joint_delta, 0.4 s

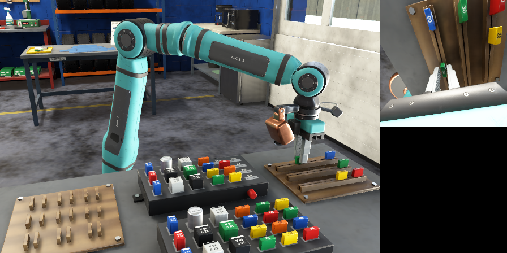R joints -49 8 95 0 77 135, 500 510 34, 0 0 -100, 100 7 0, 18. Camera 1283 2 460, -91 22 -36, 23 97 0

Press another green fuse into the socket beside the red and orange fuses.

R501500502501498499482
